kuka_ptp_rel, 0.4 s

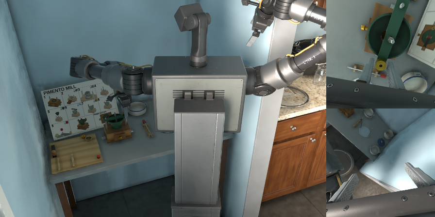R joints 32 138 50 135 -43 62 118, 217 -226 714, 52 20 -83, 85 -22 48, 110. L joints 80 57 -104 105 -69 -11 75, 446 399 146, 0 0 -100, 89 46 0, 31. Torso joints 899. Base. Camera -1101 55 1201, 83 6 -55, 6 -100 -3

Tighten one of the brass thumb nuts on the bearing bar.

R: PTP_REL {A1 0.01, A2 -0.07, A3 -0.03, A4 0.10, A5 -0.01, A6 -0.06, A7 0.01}
L: PTP_REL {A1 -2.63, A2 0.12, A3 4.11, A4 -0.30, A5 -2.27, A6 -0.83, A7 45.94}
